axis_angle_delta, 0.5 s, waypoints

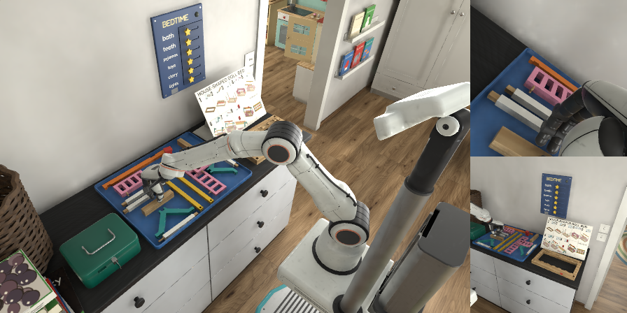R 755 251 58, 0 0 -100, 100 -6 0, 12, tips 21 50 177, 33 83 178, 9 83 178, -14 57 94, -30 55 85. Base. Camera -69 717 1086, 48 -57 -67, -75 -66 2

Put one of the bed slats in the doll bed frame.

position: 0.0 0.0 -0.5; rotation: 0.23 -0.94 0.26 0.3; gripper: 0.1; thumb: 0.0 0.6 0.0; index: 0.0 -0.5 0.0; middle: 0.0 -0.5 0.0; ring: -0.1 -0.1 0.0; little: 0.0 0.0 0.0
base: 0.0 0.0 0.0
